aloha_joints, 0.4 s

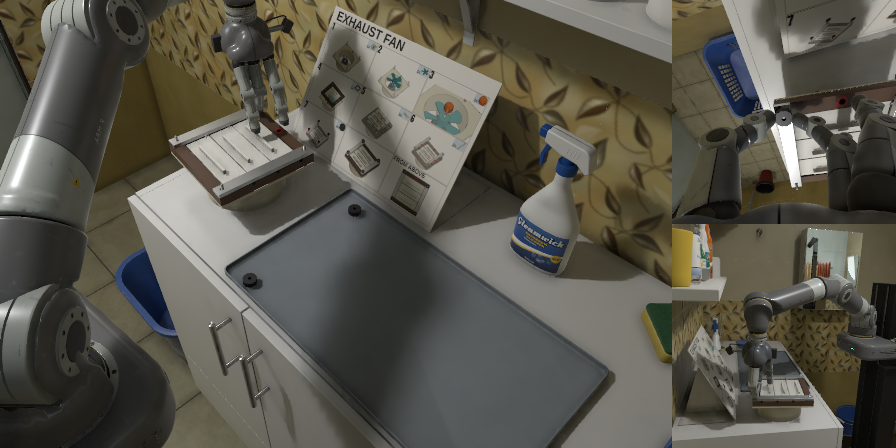R joints -39 63 -27 45 -5 93 107, 706 360 128, -2 -3 -100, -41 -91 3, 21, tips 0 -23 176, 30 96 176, 0 21 178, -30 94 176. Torso joints 782. Camera 26 -464 809, 53 47 -71, 65 -76 -2
[-0.688, 1.098, -0.466, 0.780, -0.083, 1.623, 1.870, 0.14, 0.000, -0.023, 0.176, 0.030, 0.096, 0.176, 0.000, 0.021, 0.178, -0.030, 0.094, 0.176, 0.782]

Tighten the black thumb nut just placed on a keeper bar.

[-0.726, 1.130, -0.614, 0.766, 0.058, 1.675, 2.604, 0.04, 0.000, -0.019, 0.174, 0.030, 0.096, 0.176, 0.000, 0.012, 0.175, -0.030, 0.095, 0.176, 0.782]
